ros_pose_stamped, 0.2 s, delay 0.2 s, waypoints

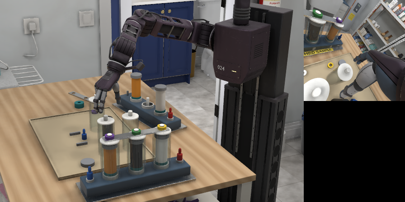R 676 -95 181, 0 0 -100, 100 7 0, 81, tips 13 -7 104, 20 86 105, 5 86 105, -8 34 55, -18 34 49. Base. Camera 1730 1072 847, -68 -63 -38, -68 73 1
pose: {position: {x: 0.6760, y: -0.0950, z: 0.1809}, orientation: {x: -0.683, y: -0.730, z: 0.001, w: 0.001}}
gripper: {position: 0.0806}
thumb: {thumb_x: 0.0127, thumb_y: -0.0073, thumb_z: 0.1040}
index: {index_x: 0.0200, index_y: 0.0856, index_z: 0.1051}
middle: {middle_x: 0.0054, middle_y: 0.0862, middle_z: 0.1053}
ring: {ring_x: -0.0085, ring_y: 0.0337, ring_z: 0.0555}
little: {little_x: -0.0184, little_y: 0.0337, little_z: 0.0492}
base: {forward: 0.0000, left: 0.0000, turn_left: 0.000}

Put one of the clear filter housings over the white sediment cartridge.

pose: {position: {x: 0.6928, y: -0.0911, z: 0.1641}, orientation: {x: -0.702, y: -0.712, z: 0.001, w: 0.002}}
thumb: {thumb_x: 0.0126, thumb_y: -0.0072, thumb_z: 0.1041}
index: {index_x: 0.0201, index_y: 0.0856, index_z: 0.1051}
middle: {middle_x: 0.0056, middle_y: 0.0858, middle_z: 0.1051}
ring: {ring_x: -0.0085, ring_y: 0.0336, ring_z: 0.0555}
little: {little_x: -0.0180, little_y: 0.0340, little_z: 0.0490}
base: {forward: -0.0005, left: 0.0000, turn_left: 0.000}
